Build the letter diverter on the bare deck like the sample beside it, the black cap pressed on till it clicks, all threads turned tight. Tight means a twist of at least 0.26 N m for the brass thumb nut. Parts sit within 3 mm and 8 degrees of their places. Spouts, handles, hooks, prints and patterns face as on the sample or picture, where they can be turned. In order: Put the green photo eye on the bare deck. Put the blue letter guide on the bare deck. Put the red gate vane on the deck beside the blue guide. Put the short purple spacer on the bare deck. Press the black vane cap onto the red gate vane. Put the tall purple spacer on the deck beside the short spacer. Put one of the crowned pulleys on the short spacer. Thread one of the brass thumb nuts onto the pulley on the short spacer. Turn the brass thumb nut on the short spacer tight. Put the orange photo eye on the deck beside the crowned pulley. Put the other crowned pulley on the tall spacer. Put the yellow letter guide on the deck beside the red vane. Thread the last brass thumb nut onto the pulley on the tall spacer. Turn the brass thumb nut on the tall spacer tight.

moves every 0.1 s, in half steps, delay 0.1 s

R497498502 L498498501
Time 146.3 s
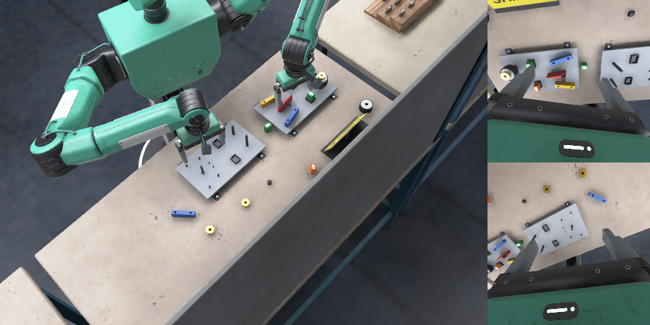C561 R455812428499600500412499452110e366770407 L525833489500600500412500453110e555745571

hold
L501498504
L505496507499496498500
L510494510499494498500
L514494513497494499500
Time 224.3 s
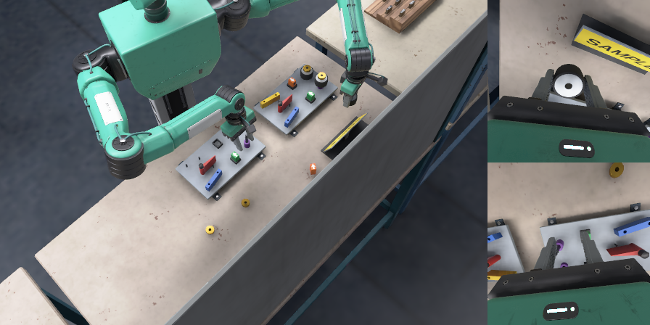C561 R483863457514598487430500428043e402787409 L572868509500600500441500419049e567807601

R495532406508498509500 L408458479498510501500
R494532407508498509500 L406466480498512501500
R494532407510498510500 L401472481501512502500
R494530414510498510500 L400482479501512502500
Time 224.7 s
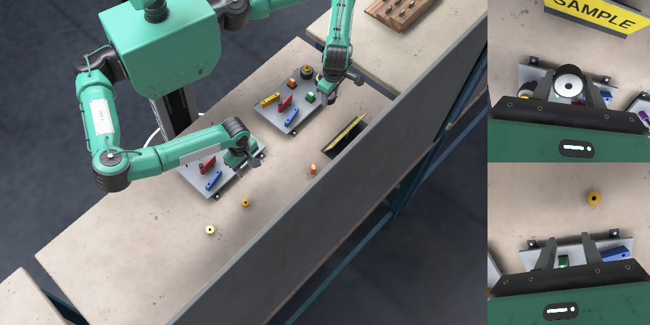C561 R482871435506600495431500427043e394794405 L552860505499600500434500425049e570808594

R494528429508498509500 L401492476500512500500e522512436
R495528447503498505500 L398496479500512500500e521508425
R497526468 L399496480501512502500
R497514485 L399498480501512502500
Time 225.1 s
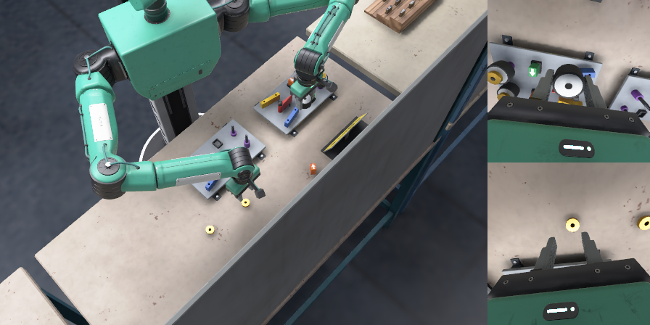C561 R481878421500600500433500426043e392800404 L527859499499600501427500432049e574811578

R498504497 L399500477498512501500
L398502476498514501500
L399502477500512500500
L398504479500512500500
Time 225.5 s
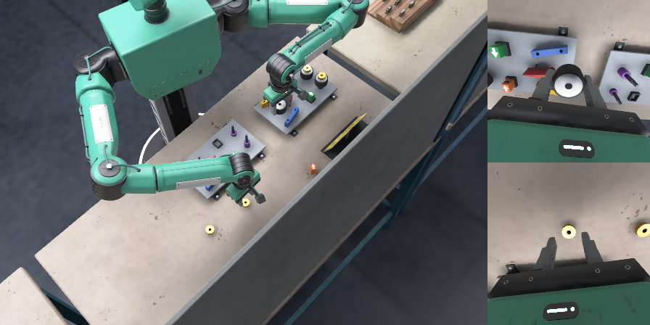C561 R481879420500600500433500426043e392800404 L505860494499600501421500439049e575816553

L400506479499512503500
L399506480499512503500
L403506480500512500500
L411508481500512500500e453514387
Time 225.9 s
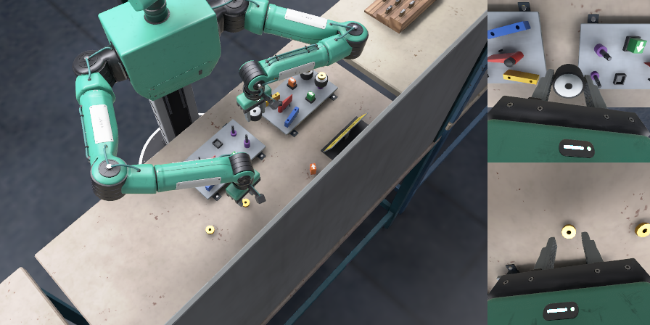C561 R481879420500600500433500426043e392800404 L486861489499600501416499446049e568821524

L425512484498510501500e458512415
L450516491498506501500
L471518496
L487512499
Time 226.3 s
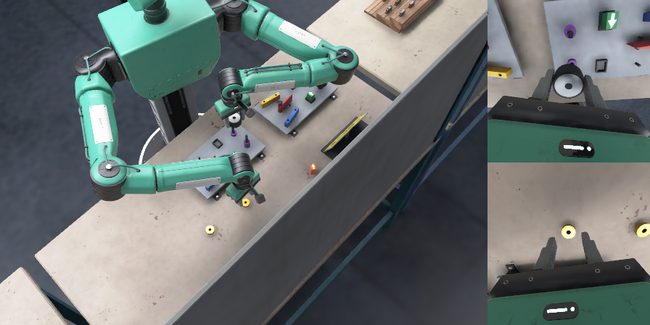C561 R481879420500600500433500426043e392800404 L472865486499600501413499451049e560824510

hold
L498498501
hold
hold
L498502501
